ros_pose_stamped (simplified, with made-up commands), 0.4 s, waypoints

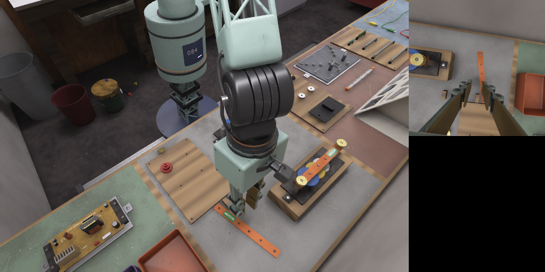R 885 -403 75, 13 -6 -99, -2 -100 5, 33. Camera 1000 -601 648, -49 36 -79, 63 77 -4
pose: {position: {x: 0.8854, y: -0.4032, z: 0.0750}, orientation: {x: 0.997, y: -0.006, z: 0.066, w: 0.028}}
gripper: {position: 0.0335}

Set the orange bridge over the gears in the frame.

pose: {position: {x: 0.9151, y: -0.4247, z: 0.0522}, orientation: {x: 0.996, y: 0.092, z: 0.003, w: 0.002}}
